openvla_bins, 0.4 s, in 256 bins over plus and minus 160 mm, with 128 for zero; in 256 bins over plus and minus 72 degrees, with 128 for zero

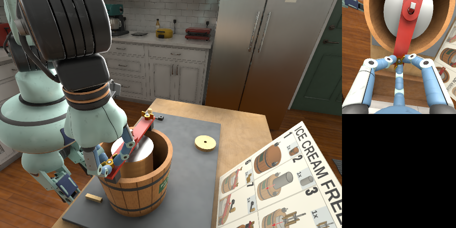R -124 96 356, -3 79 61, 82 37 -44, 12, tips 0 -15 146, 14 8 146, -9 7 146. Base. Camera 499, 2 -85 -53

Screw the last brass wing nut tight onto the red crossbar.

126 127 129 126 200 174 1 128 128 128 128 128 128 128 128 128 128 128 128
